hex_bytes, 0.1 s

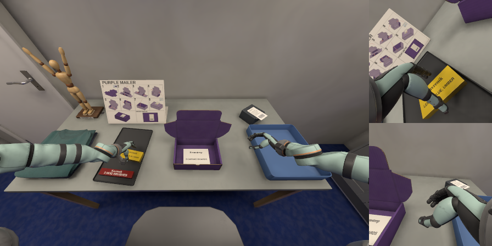R 319 508 330, -65 74 18, 27 0 96, 36, tips 12 15 105, 18 63 106, 3 64 105. L -305 643 348, 1 100 1, -22 1 -98, 78, tips 13 5 104, 17 -84 106, 3 -85 105. Base. Head 0 45. Camera 684, 0 74 67, 100 0 0

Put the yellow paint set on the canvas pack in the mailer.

8008008008008008008E18008008008008008008008008007FF7FF86480080080026880080080080080080080080C7F9800800800800800
